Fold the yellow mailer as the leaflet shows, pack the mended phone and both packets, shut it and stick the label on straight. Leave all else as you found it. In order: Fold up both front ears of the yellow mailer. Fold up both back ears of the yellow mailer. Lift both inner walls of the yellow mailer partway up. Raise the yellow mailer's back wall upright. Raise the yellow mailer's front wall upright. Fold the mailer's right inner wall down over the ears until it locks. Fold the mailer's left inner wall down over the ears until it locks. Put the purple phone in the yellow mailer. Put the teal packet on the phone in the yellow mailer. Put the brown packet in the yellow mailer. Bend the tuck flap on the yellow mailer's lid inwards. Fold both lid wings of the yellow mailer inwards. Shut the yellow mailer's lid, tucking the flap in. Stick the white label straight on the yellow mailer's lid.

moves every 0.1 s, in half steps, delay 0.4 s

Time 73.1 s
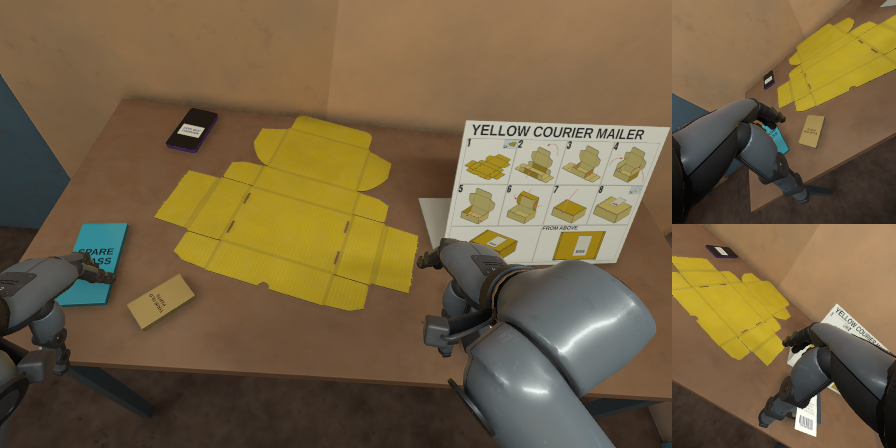C554 R547609298500600499503501600096t517487622i529606624m506607625r482607621e587597201 L433622294500600500498500400096t517513622i529394623m506393625r482393621e409645223

hold
R500494500 L500494500
R500480500e500482500 L500480500e500482502
R500464500e500464500 L500464500e500464500
R500452498e500456500 L500454500e502456502
R498452498e500456502 L498452498e501456504
R500458500e500458500 L500458500e500458500
R500472500e499464496 L500472500e495464489
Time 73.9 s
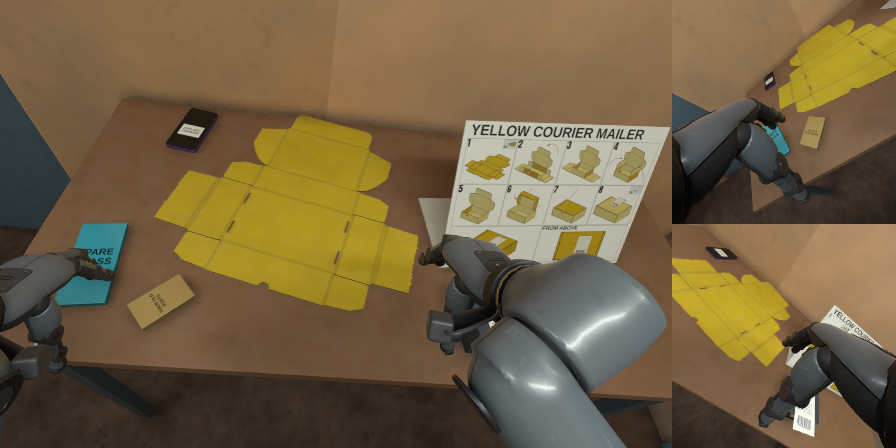C554 R547606298500600499503501600096t517487622i529606624m506607625r482607621e587595202 L433618294500600500498500400096t517513622i529394623m506393625r482393621e409643224

hold
hold
hold
R500498502
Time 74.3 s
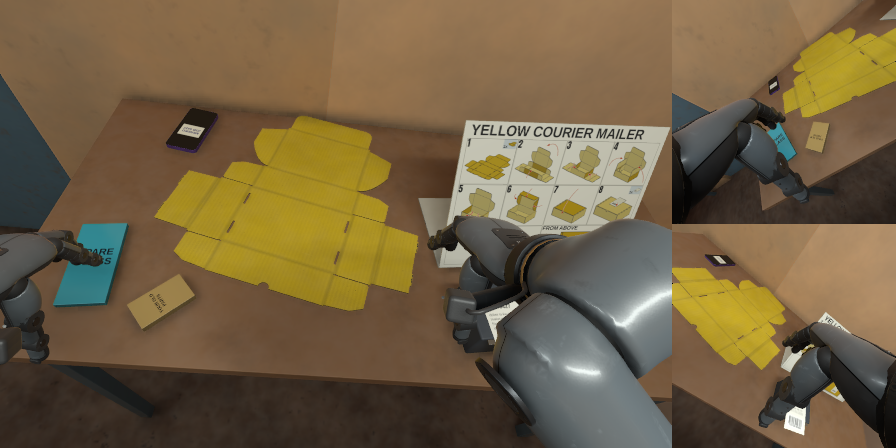C554 R547596298500600499503501600096t517487622i529606624m506607625r482607621e587585202 L433609294500600500498500400096t517513622i529394623m506393625r482393621e409634224

hold
B500500501
B503500506
B507500516
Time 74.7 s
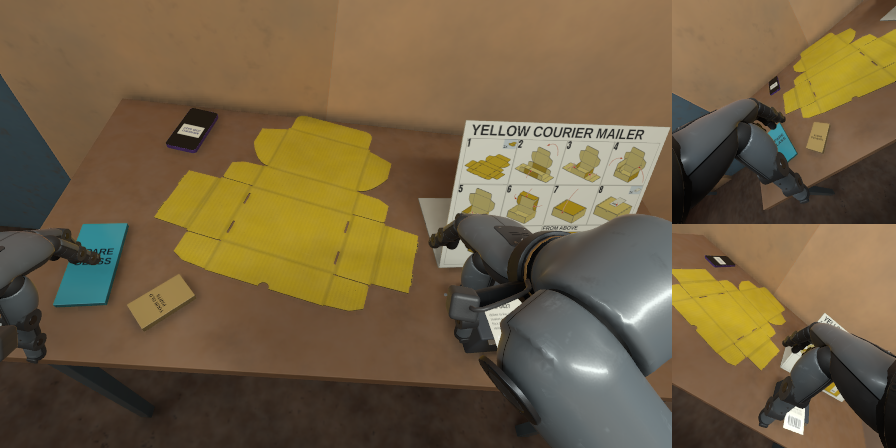C554 R547595298500600499503501600096t517487622i529606623m506607625r482607621e587583201 L433608294500600500498500400096t517513622i529394623m506393625r482393621e409632223

B511500528
R497502506 L497502506 B515501539
B519501548
R495500503 L496500501 B523501555
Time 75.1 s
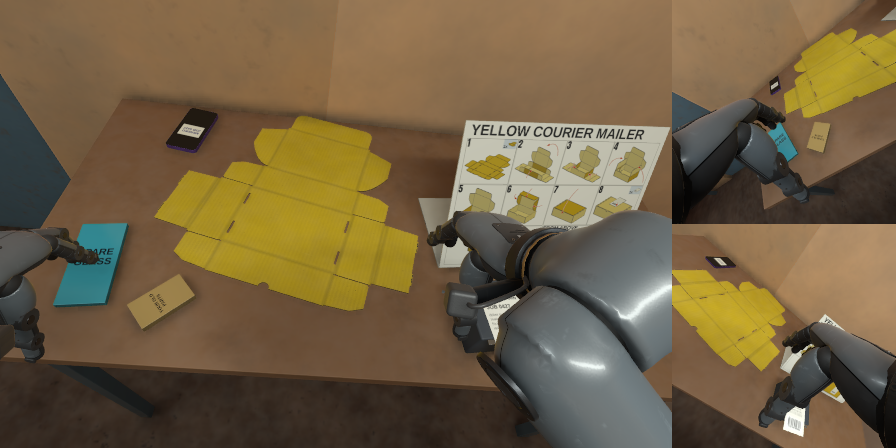C554 R546595299500600500502500600096t517487622i529606623m506607625r482607621e587583202 L432608294500600500499500400096t517513622i529394623m506393625r482393621e408632223

B526501561
B528502568
B530502574
B532502576
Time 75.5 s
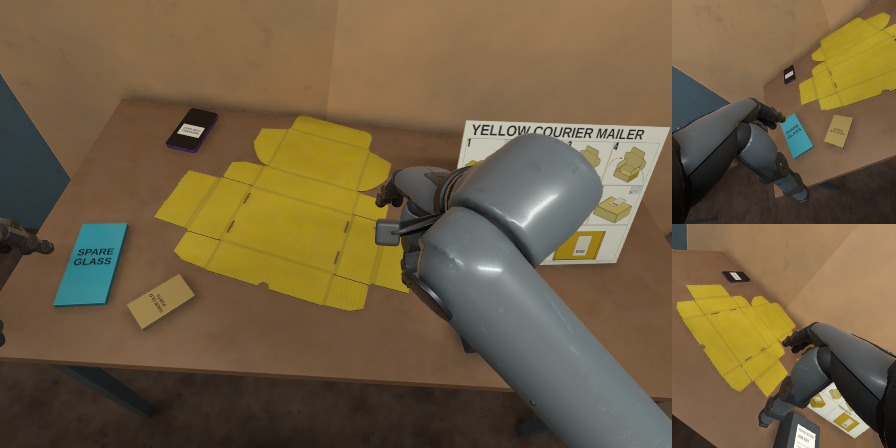C554 R529595317500600500489500599096t517487622i529606623m506607625r482607621e584583223 L417608297500600500512500401096t517513622i529394623m506393625r482393621e404631223

B532502577
R498498499 L498500499 B532503578
L499500497 B532503578
B531503573
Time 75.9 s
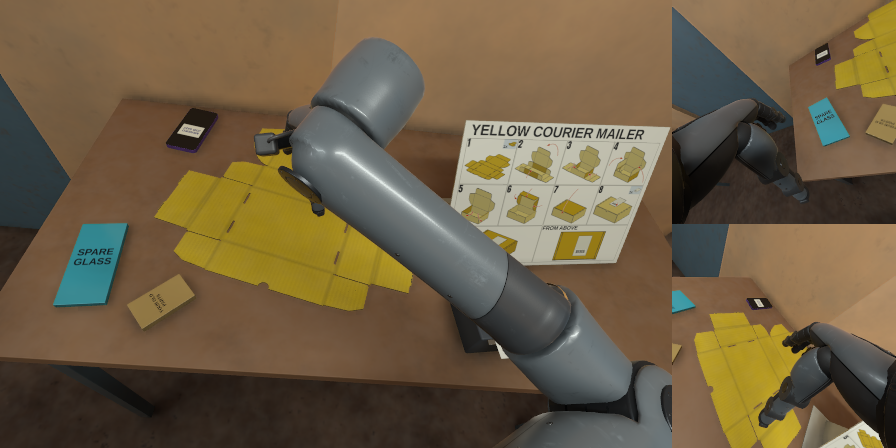C554 R502595338500600499471501596096t517487622i529606623m506607625r482607621e571583259 L395608298500600500530500405096t517513622i529394623m506393625r482393621e395631223

B529502567
B527502562
B524502557
B520502549
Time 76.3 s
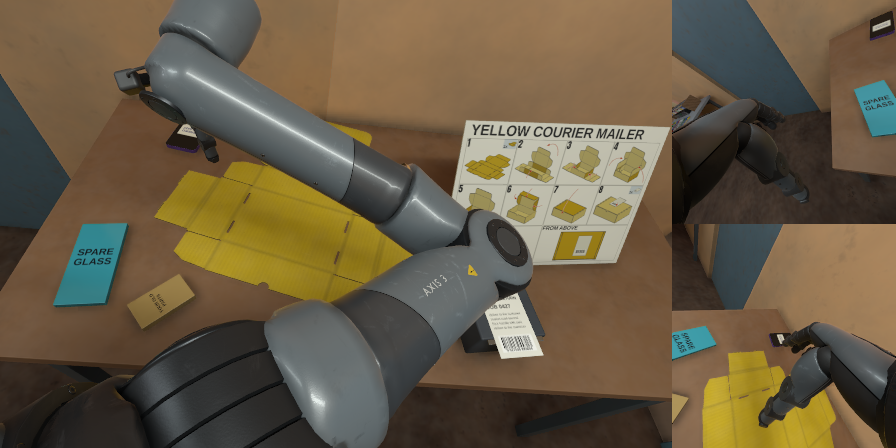C554 R455595359500600499446501584096t517487622i529606623m506607625r482607621e547583298 L364608291500600500555500416096t517513622i529394623m506393625r482393621e385632220

R502498499 L502498499 B517501539
B513501530
R504500499 L503498501 B508501521
B504501511
